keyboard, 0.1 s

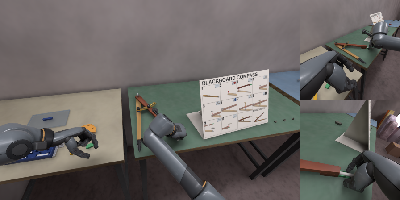R 119 596 446, -12 96 25, 96 5 26, 8, tips 17 29 123, 25 63 125, 6 44 75, -13 40 66. L -220 468 283, 48 86 -16, -34 1 -94, 12, tips 17 -26 124, 25 -66 125, 6 -44 75, -13 -40 66. Base. Head -10 39. Camera 612, 0 63 77, 100 0 0

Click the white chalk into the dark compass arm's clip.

R> r7 s1 z8
